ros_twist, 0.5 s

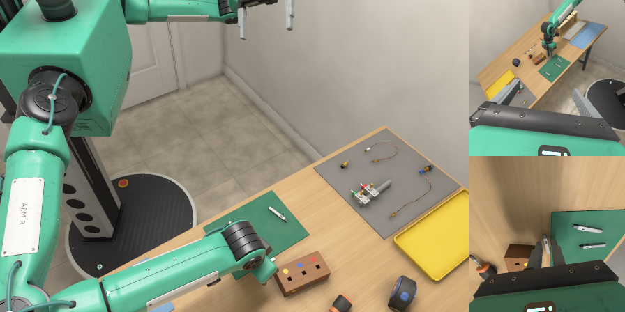R 530 -431 29, 21 20 -96, -68 74 0, 19. L 536 1 400, 3 -76 -65, -88 29 -38, 110. Camera 483 -776 842, -2 65 -76, 100 2 -1

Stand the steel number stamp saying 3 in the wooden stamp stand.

right_twist: {linear: {x: 0.010, y: 0.000, z: -0.015}, angular: {x: -0.01, y: 0.00, z: -0.06}}
right_gripper: {position: 0.019}
left_twist: {linear: {x: 0.000, y: 0.000, z: 0.000}, angular: {x: 0.00, y: 0.00, z: 0.00}}
left_gripper: {position: 0.110}
